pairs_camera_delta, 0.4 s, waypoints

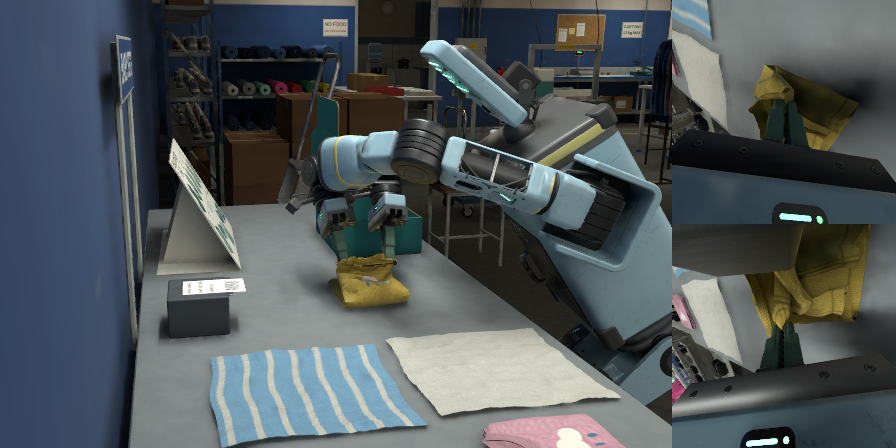R 111 68 1528, 1 93 -37, -30 36 89, 4. L 16 77 1502, 23 92 -32, -15 36 92, 4. Base. Camera 515, 0 -97 -24

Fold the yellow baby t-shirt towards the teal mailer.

R: position x=-4 y=+16 z=+16 rotation rx=-4.7 ry=-0.1 rz=-1.3 grip=-4 | L: position x=-4 y=+16 z=+16 rotation rx=-4.5 ry=+1.2 rz=-0.6 grip=-4 | base forward=+0 left=+0 turn_left=+0.0
